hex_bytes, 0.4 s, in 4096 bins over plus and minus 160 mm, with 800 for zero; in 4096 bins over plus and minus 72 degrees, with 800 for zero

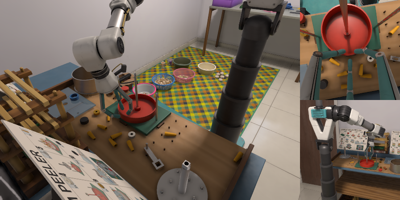R -120 496 578, 22 96 16, 20 12 -97, 31, tips 0 -22 200, 19 11 199, -19 11 200. Base. Camera 567, -1 60 80, 100 2 0

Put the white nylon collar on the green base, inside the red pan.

8E1B5A7E58256E1790C2D8007ED80080F80B8007EC80A801800800800
